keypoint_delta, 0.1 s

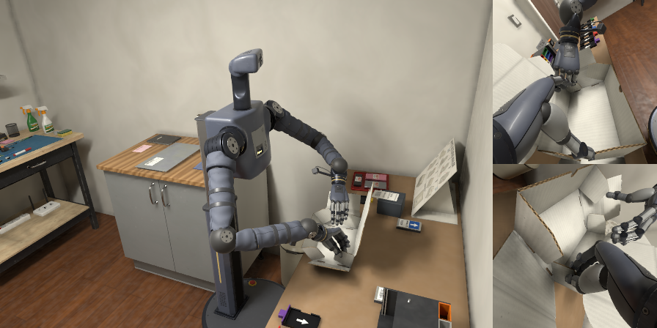R 304 923 1164, 58 79 -21, 34 1 94, 0, tips 19 39 124, 23 52 125, 5 48 123, -10 39 114, -27 49 109. L 306 861 1327, -12 98 -13, 12 15 98, 96, tips 15 24 116, 21 -117 117, 4 -119 118, -12 -119 114, -28 -115 94. Base. Camera 1789, -3 41 91, 100 7 0

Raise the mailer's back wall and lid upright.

R503516496490506504491506504t499527487i497486494m500497498r498508507l500501500 L506502515471502478503485480t501500500i500500500m500500499r500500500l500500500 B500500500
